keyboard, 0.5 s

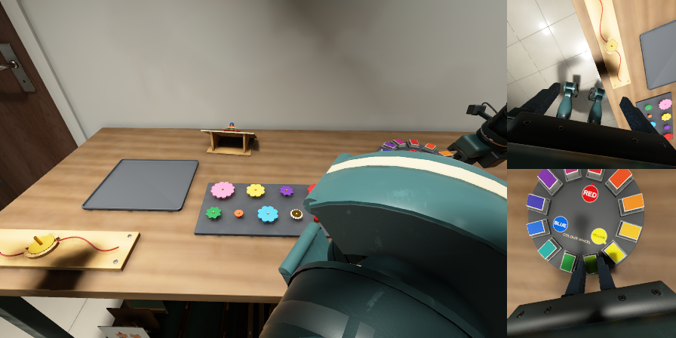R 503 360 467, -7 95 30, 98 1 20, 21. L -352 172 164, 0 100 0, 59 0 81, 110. Base. Head -54 37. Camera 397, 0 60 80, 100 0 0

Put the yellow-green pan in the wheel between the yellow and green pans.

R> f5 x4
